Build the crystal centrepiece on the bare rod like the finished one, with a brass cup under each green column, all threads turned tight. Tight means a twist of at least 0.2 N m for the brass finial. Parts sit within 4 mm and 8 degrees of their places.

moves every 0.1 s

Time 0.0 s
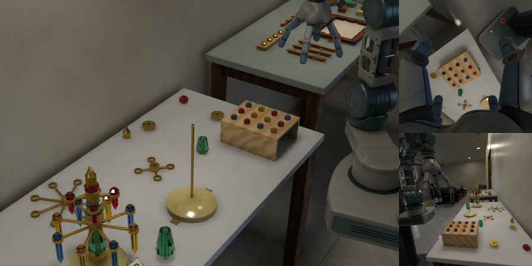C532 R590699708500600500464500407160t500407658i593500658m500593658r407500658e626643647

hold
R500497500
R500490500e500491500
R500483500e500482500
R500480500e500479500
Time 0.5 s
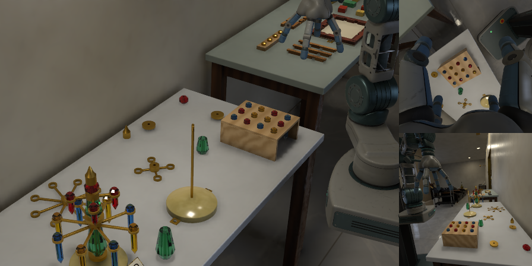C532 R590694708500600500464500407160t500407658i593500658m500593658r407500658e626639647

R500485500e500484500
R499492500e500492500
R500498500
hold
hold
hold
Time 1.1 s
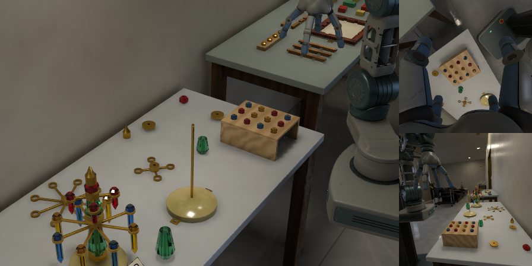C532 R590691708500600500464500407160t500407658i593500658m500593658r407500658e626635647

R491505498501504501500
R481512495501510503500t500506500i494500500m500494500r506500500
R469518493502518505500t500512500i488500500m500488500r512500500
R460522493503525507500t500511500
R455524494502530508500t500511499i489500499m500489499r511500499
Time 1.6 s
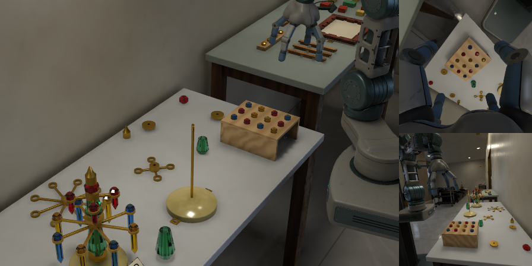C532 R575699705492600504437498422145t500418658i582500658m500582658r418500658e623635644

R454524495501532510500t500511500i489500500m500489500r511500500
R455524496500533511500t500511500i489500500m500489500r511500500
R456523497499534512500t500512500i488500500m500488500r512500500
R457523498498534513500t500511500i489500500m500489500r511500500
R459522500497534513500t500511500i489500500m500489500r511500500
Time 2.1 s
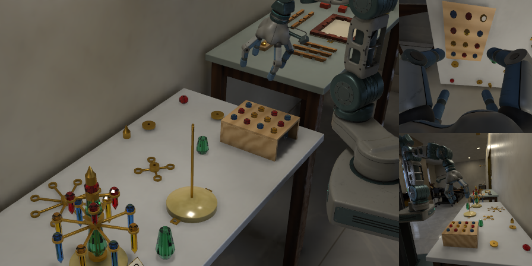C532 R551712704477597512405481474110t500436658i566500658m500566658r434500658e615635644

R460521501495533514500t500512500i489500500m500489500r511500500
R460521501494532515500t500505500i489500500m500489500r511500500
R461521502492532515500t500505500i495500500m500496500r504500500
R462521503491532515500t500503500i495500500m500495500r505500500
R462521504489531516500t500508499i490500499m500490499r510500499
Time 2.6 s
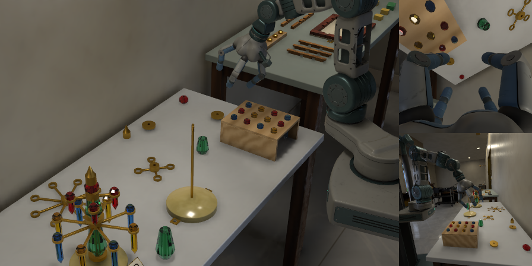C532 R532722705463591516413460529091t500446658i556500658m500556658r444500658e603635648

R462520504488531517500t500501500i497500500m500497500r503500500
R462520505487530517500
R462521505485529517500i503500500
R462521506483528517500
R462520508482528517500
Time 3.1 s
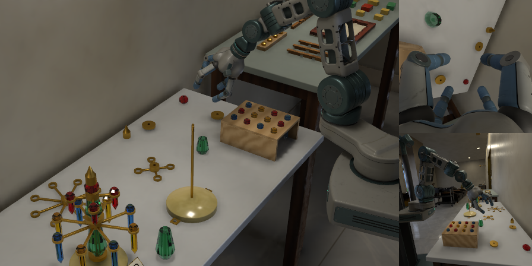C532 R511733707447583518457455578086t500447658i553500658m500552658r448500658e589638656

R462521508481527517500
R461521508479525517500
R461522510477524517500
R460523511476524517500
R459523512474523516500
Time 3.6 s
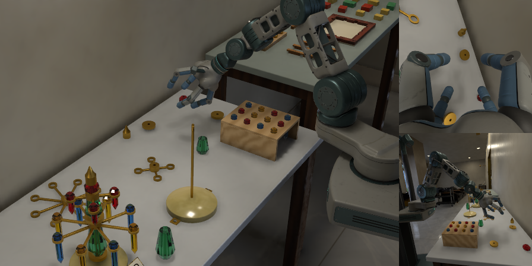C532 R487746712431571515514493599087t500447658i553500657m500552658r448500658e573649668

R458524513473522516500
R457525514472520515500
R457525513472518514500
R459524513473516512500
R463522512476513510500
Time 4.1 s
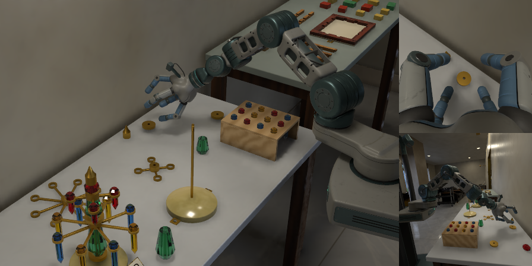C532 R466758717421560508540543581087t500447658i553500657m500552658r448500658e559672680

R473517509484510507500
R483511505491506504500
R491504501496503502500
hold
R500500501
hold
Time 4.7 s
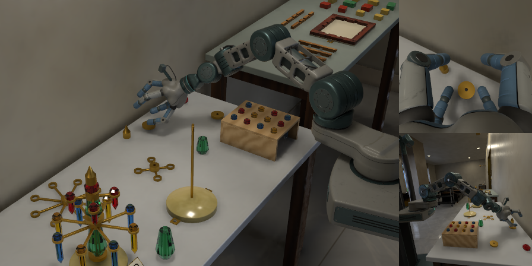C532 R457763719417556506545558568087t500447658i553500657m500552658r448500658e555684682

R500501501
R499506501
R497512501
R496516501
R497517501
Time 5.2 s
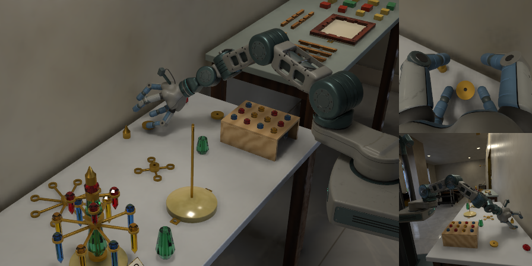C532 R457766720418556506545558568087t500447658i553500657m500552658r448500658e554688683

R499514500
R500510500t500506500i494500500m500494500r506500500
R500506500t500512500i488500500m500488500r512500500
R500505500t500512500i488500500m500488500r512500500
R500503500t500501499i498500499m500498499r502500499
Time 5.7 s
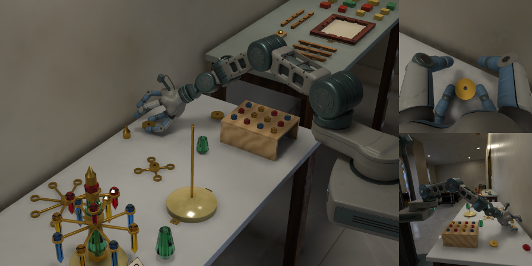C532 R456772720417556506545558568072t500455658i546500658m500546658r454500658e554693683

R500502500t500503499i495500499m500494498r506500498
R500502500t500505498i491500498m500490497r511500497
R500502500t500508498i488500497m500487497r513500497
R500501500
hold
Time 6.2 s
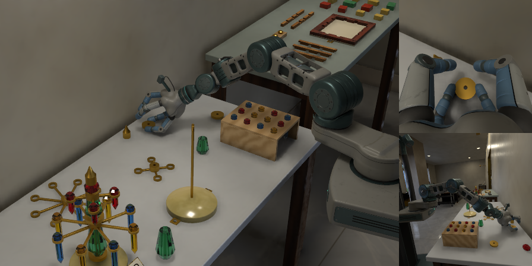C532 R456773720417556506545558568059t500463655i533500655m500542657r459500657e554694683

Ri499500500
hold
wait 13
R500490500500499500500
R502478497500498500500
R505465488500495500500
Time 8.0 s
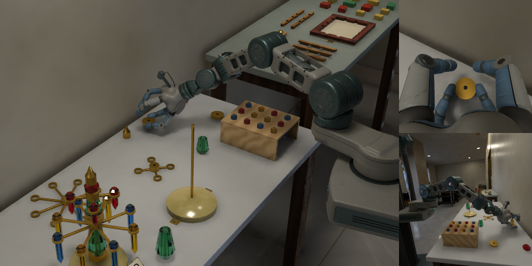C532 R457767719417556504543558569058t500464655i532500655m500542657r459500657e554690683

R509459477500491500500
R511459468500489500500
R513462462500488500500
R514465459500487500500
R515467458500486500500
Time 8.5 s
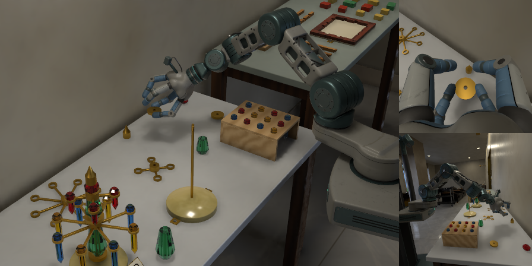C532 R463749702418556490530558576058t500464655i532500655m500542657r459500657e560669679

R515469457499485500500
R515471457499485499500
R515472458500486499500
R515473457500486500500
R515474457499485500500
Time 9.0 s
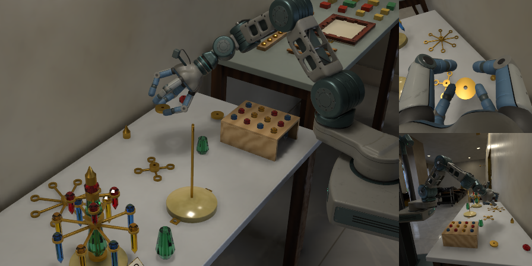C532 R472732677424556468508558581058t500464655i532500655m500542657r459500657e566656672

R515475458499485500500e512485491
R516475458500485500500
R517475458500485500500
R516476456500485500500
R515476455499485500500
